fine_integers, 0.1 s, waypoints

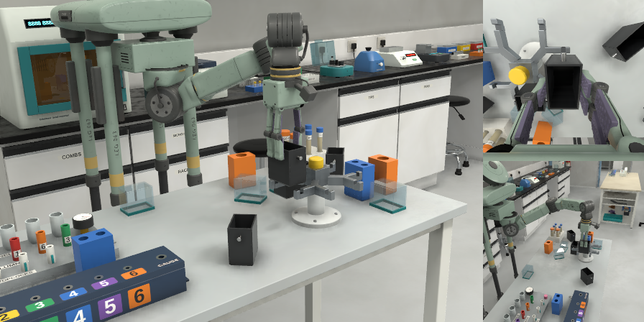R 793 -16 988, 0 0 -100, -1 -100 0, 47. Base. Camera 1659 -730 1302, -79 54 -29, 58 82 -4
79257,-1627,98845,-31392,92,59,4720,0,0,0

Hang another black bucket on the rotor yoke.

79261,-1615,97841,-31395,97,57,3540,2,3,-1
